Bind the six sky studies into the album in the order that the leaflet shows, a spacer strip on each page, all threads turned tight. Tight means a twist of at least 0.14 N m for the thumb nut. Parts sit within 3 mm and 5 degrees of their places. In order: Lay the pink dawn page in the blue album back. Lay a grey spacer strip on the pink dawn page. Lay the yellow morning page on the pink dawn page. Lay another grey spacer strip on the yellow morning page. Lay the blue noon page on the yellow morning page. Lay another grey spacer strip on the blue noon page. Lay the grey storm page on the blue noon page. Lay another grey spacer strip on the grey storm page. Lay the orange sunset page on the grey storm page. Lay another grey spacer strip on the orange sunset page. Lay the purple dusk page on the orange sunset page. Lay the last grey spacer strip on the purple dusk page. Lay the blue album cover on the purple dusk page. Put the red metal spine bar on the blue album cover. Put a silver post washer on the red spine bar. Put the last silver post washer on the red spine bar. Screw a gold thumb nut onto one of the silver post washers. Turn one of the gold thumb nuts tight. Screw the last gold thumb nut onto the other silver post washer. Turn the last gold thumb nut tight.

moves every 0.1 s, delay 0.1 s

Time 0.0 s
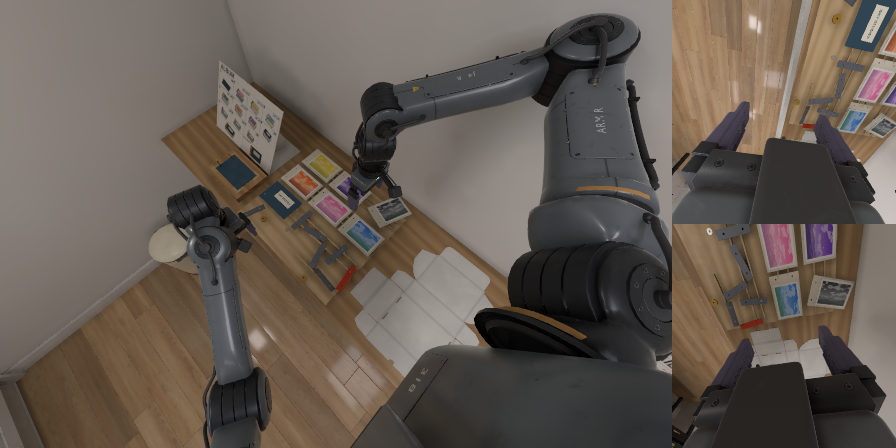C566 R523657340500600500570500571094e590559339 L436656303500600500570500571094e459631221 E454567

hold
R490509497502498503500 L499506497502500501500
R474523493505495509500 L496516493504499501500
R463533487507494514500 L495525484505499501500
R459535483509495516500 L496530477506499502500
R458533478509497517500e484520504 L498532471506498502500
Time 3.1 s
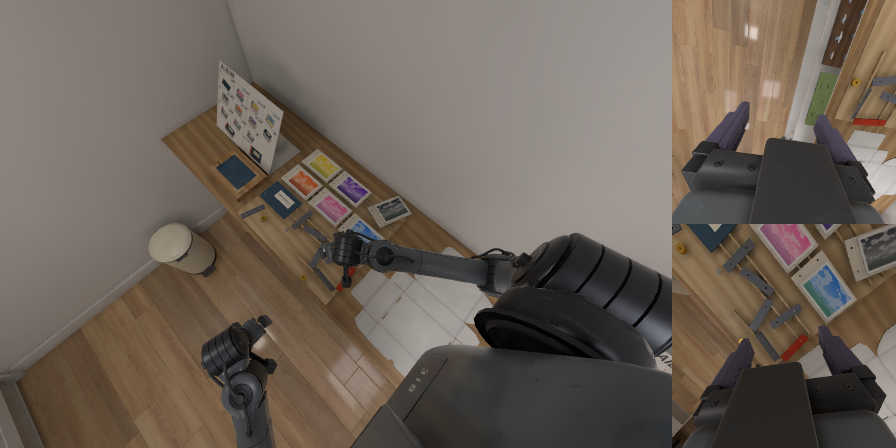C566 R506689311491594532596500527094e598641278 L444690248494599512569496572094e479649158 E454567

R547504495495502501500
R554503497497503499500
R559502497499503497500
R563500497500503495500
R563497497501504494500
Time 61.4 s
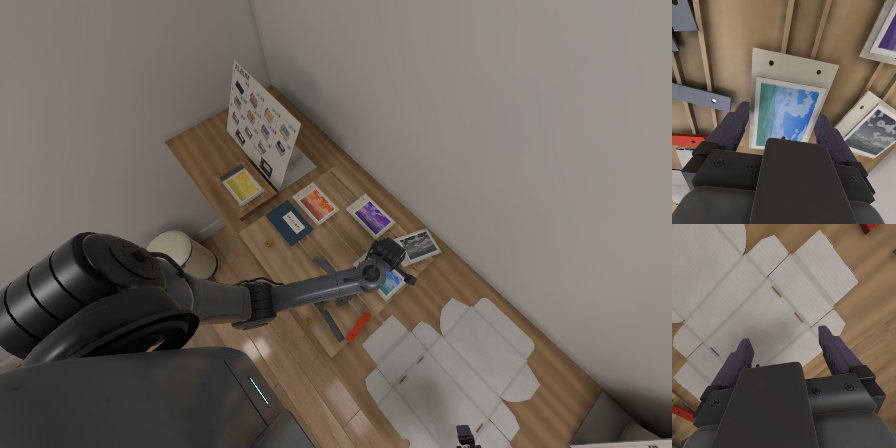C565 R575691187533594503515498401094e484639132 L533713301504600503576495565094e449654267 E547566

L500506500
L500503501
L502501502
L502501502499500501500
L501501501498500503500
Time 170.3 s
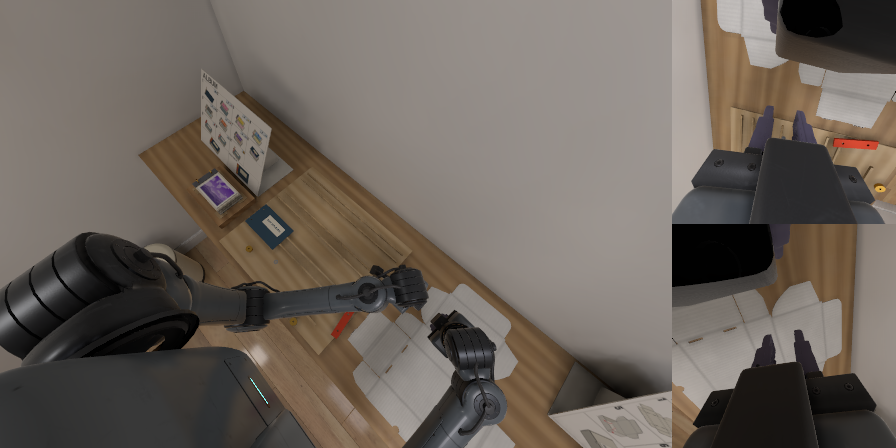C566 R574685259516596524571472565030e519651178 L554684277526596505431523432030e452650265 E547566

hold
hold
hold
B500500501
B502499506
B503499513
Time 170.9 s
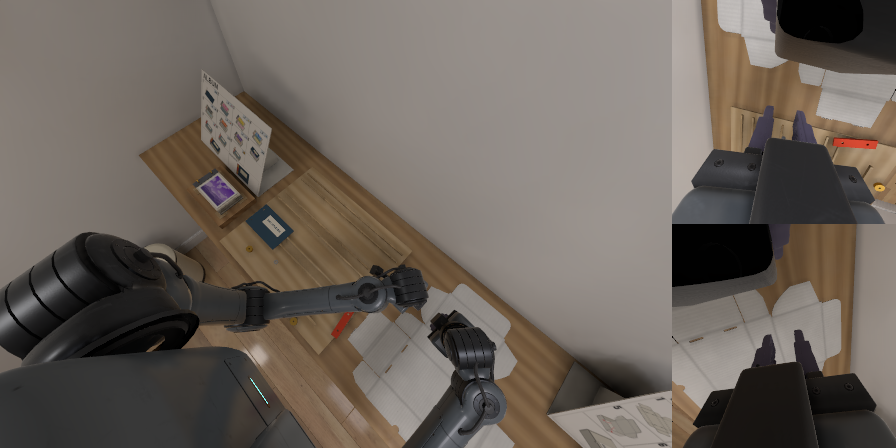C566 R574685259516596524571472565030e519652178 L554685277526596505431522432030e452651265 E547566

B505498519
B507497525
B509496532
B510496538
B511496544
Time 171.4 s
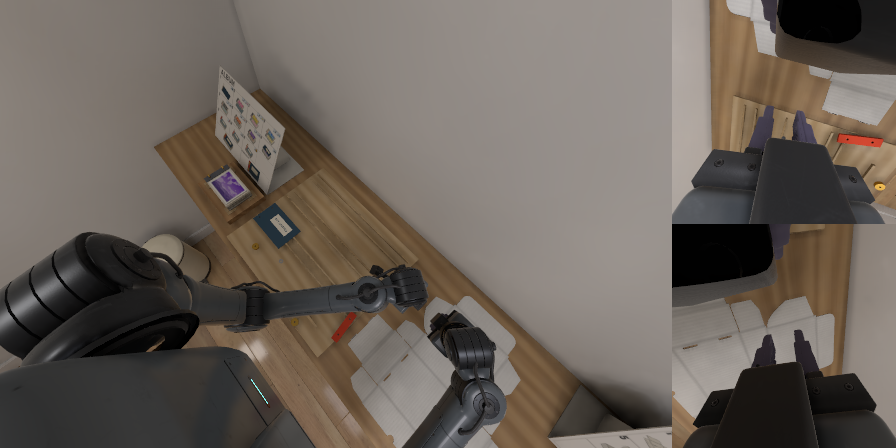C566 R570686254515596524570472566030e516653172 L550686272526596506432522430030e448652258 E547566

R500500500 B513495549
B515494554
B516494559
B517494564
B518494568
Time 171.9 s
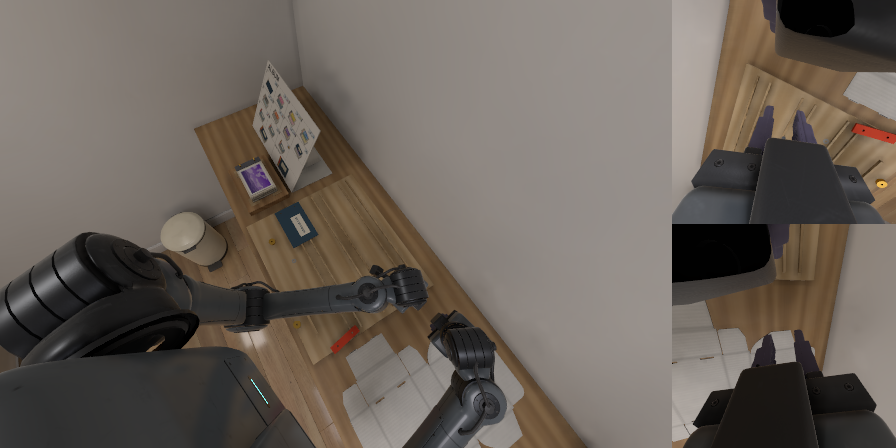C566 R576685263516596524570472566030e522652181 L556685280526596506432522430030e453651266 E547566

B519493571
B520493574
B521492577
L500500500500500500500 B521492579
L500500500 B522492581
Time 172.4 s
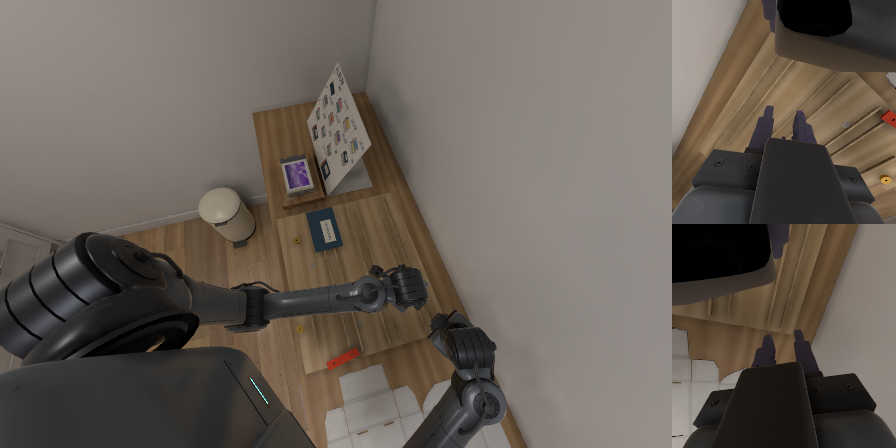C566 R576682261515596524569472567030e523649178 L555682278526596506433522429030e453649263 E547566

B522493582
B523493583
B522492583
B522492583
B522492582
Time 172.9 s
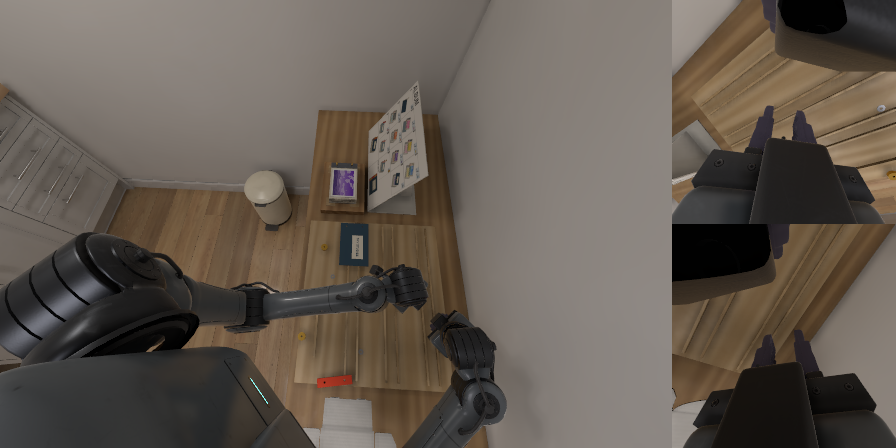C566 R569683262515596524569472567030e516650179 L549683279526596506433522430030e447650264 E547566

B522492580
B521493579
B521493577
B520493573
B519493570
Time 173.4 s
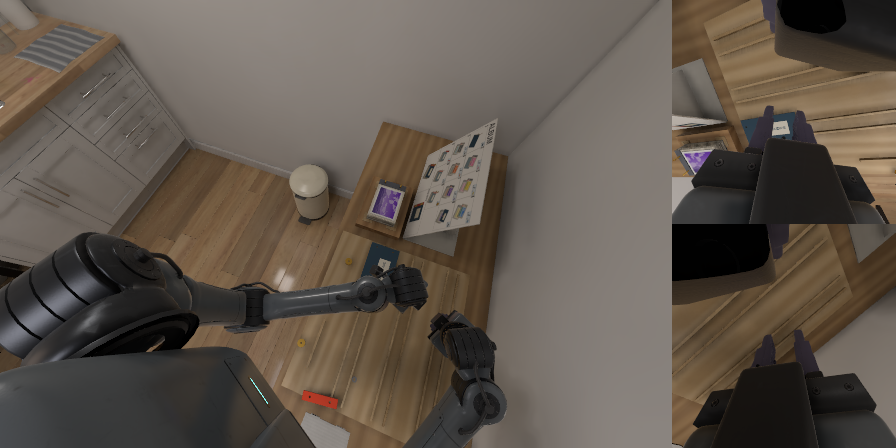C566 R569682259515596524569472567030e517649176 L549682276526596506433522429030e447648261 E547566

B517493566
B516494562
B515494558
B514495553
B513495547
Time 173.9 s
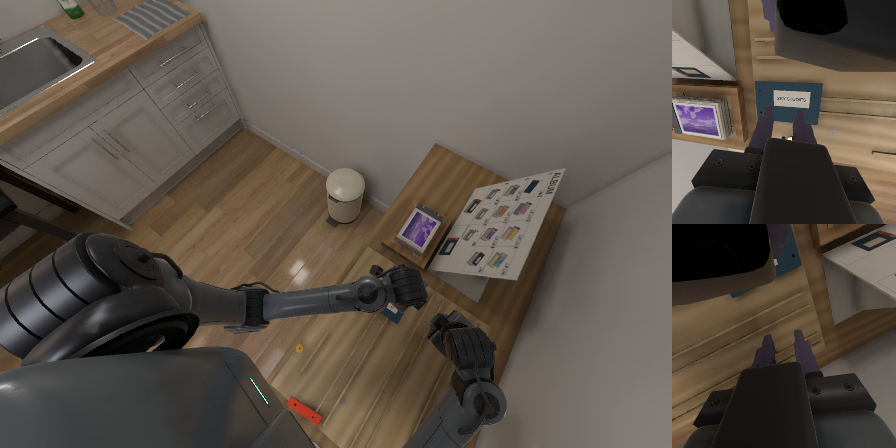C566 R571685258516596524570472566030e517652176 L551685276526596505432522431030e449651262 E547566

B511496541
B510496536
B508497530
B506497524
B504498517
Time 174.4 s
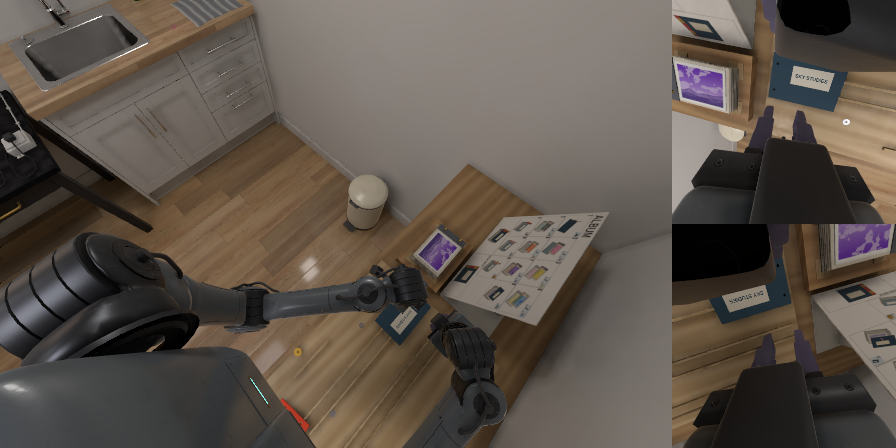C566 R570683258516596524570472566030e516650177 L550683276526596505432522431030e448650262 E547566

B502499510
hold
hold
hold
hold
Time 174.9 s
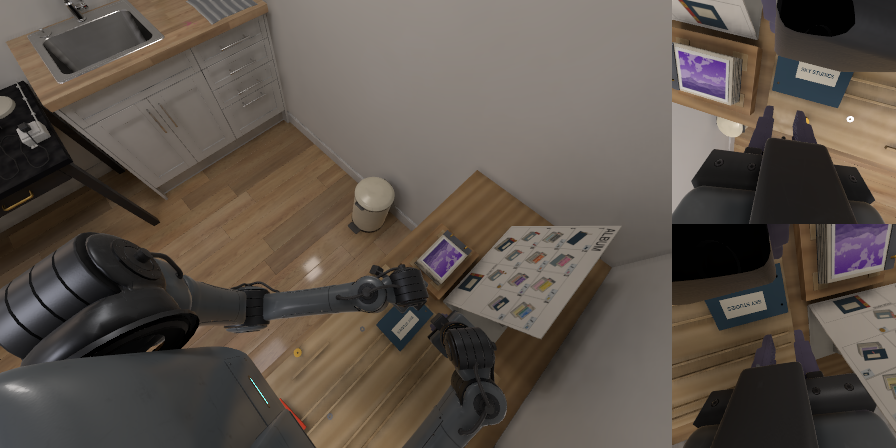C566 R570683257516596524571472565030e515650176 L550683275526596505431522431030e448650263 E547566

hold
R497509498498500502500 L497509499500500503500
R494519496497500504500 L494520498499500506500
R492526492495500505500 L491527496499501508500
R491529488493500506500 L490530494498501508500
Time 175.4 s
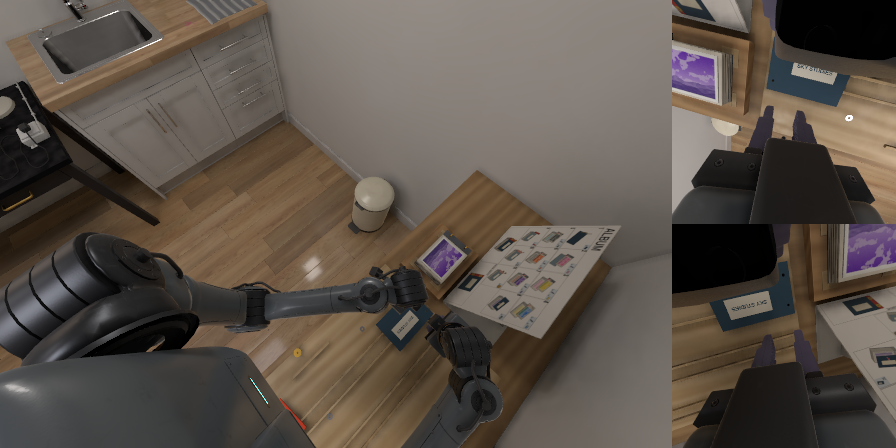C566 R569689256512597521572477566030e515650176 L549689275520598504430518431030e448650263 E547566

R490531486492500506500 L487531493498501509500
R489531484492500506500 L485531493497501509500
R490527480490500505500 L483526493498501509500
R491521479490500505500 L482520494499501509500
R495512487493500503500 L488511498499500506500
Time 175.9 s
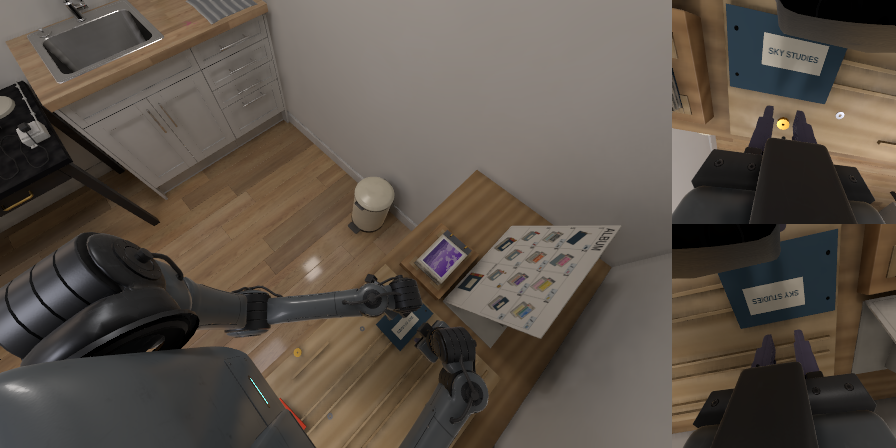C566 R563705247502600504573496568030e515650174 L541705271503600500426503432030e449650260 E547566

R498504496
L501500500
L501500500
hold
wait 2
R500510499 L500510500
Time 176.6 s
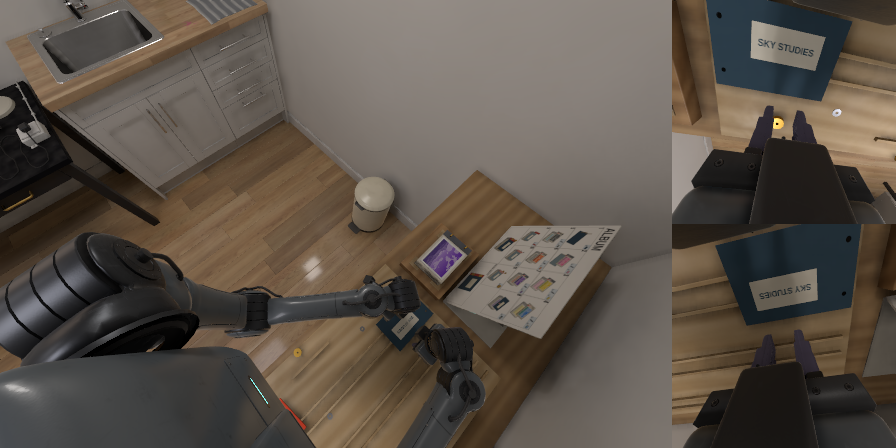C566 R563707245500600500573500568030e515650174 L539707270500600499426499432030e449650260 E547566

R499520498 L499520499501500500500
R499519498 L499520499
R500513499 L500514500
R500509500 L500510500
R500507500 L500507499
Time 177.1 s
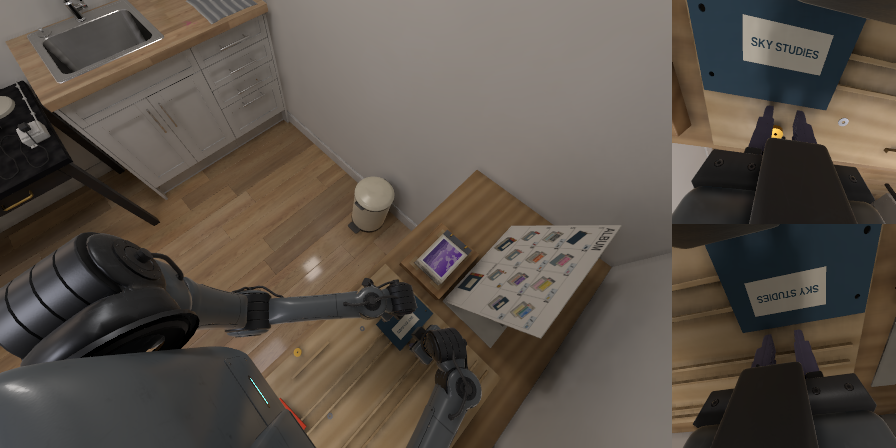C566 R562714244500600500573500568030e521651170 L538714270500600500426500432030e449649261 E547566

R498504502 L501503498
R497501504 L503501497
R497500504 L503500497
R497500503 L503500497
hold
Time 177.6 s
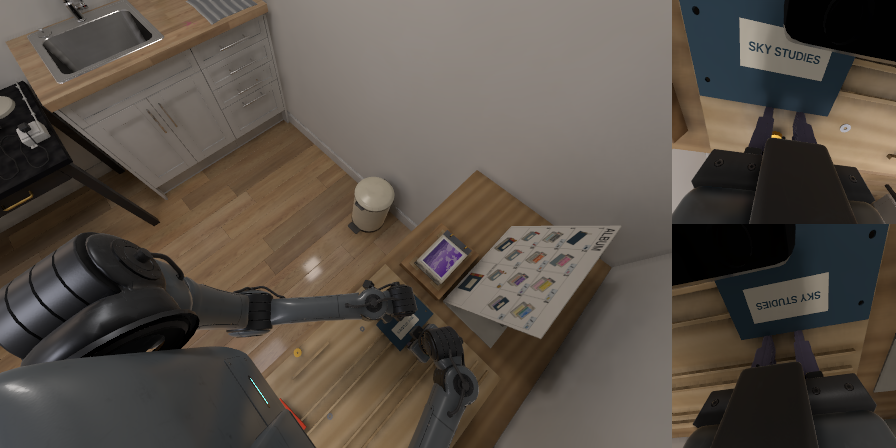C566 R562716245500600500573500568030e522651169 L539716270500600500426500432030e450649260 E547566

R497500502501500500500
hold
hold
R497495503 L502495497
R497489503 L502489497
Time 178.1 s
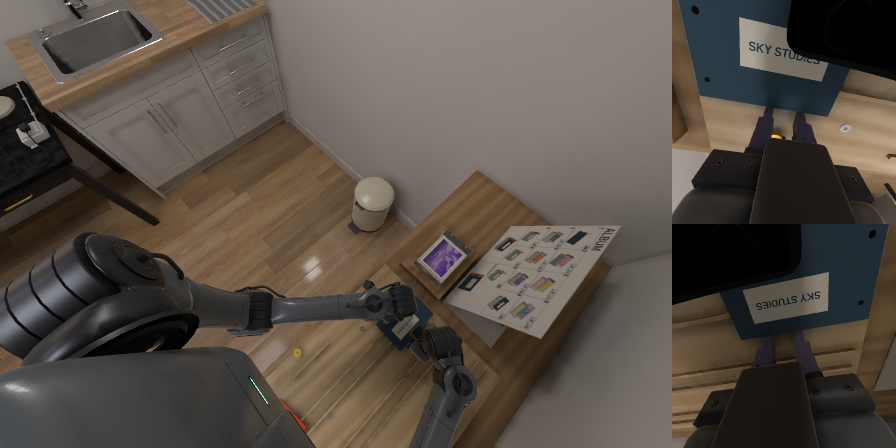C566 R561716245501600499574500568030e523651169 L539717270499600501426500432030e450649261 E547566

R498481504 L503481498
R499475506 L504474500
R503472513 L508471507
R507473521 L512472516
R512478529 L517478524
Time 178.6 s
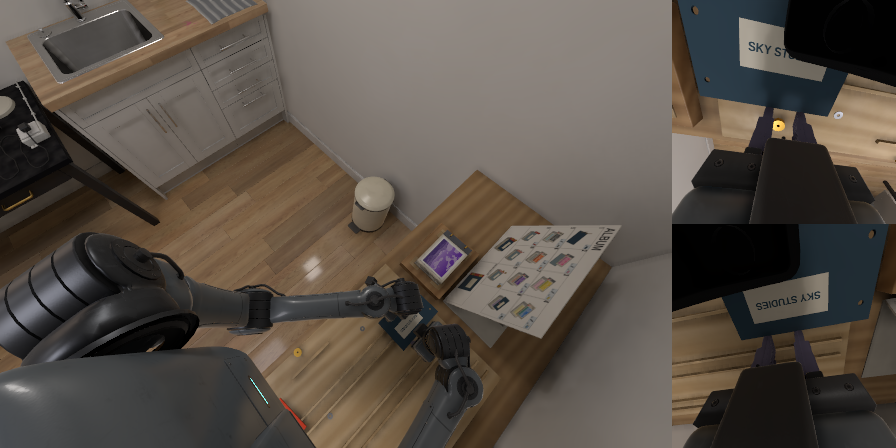C566 R562706247501600499574500568030e516650175 L540706271499600501427500432030e451649262 E547566

R514486534 L519485528
R515490535 L520488530
R515490536 L521490530
R517491536 L522492530
R518493535 L523493530
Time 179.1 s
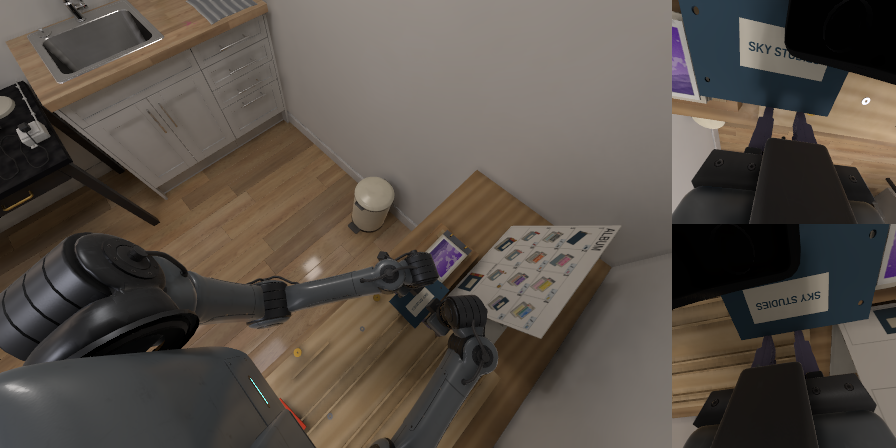C566 R571698263501600499574500568030e525648191 L549698287499600501426500432030e461646266 E547566

R520495534 L525494529
R521497533 L527496527
R522498532 L528498527
R522499531 L527498526
R520499529 L525498523
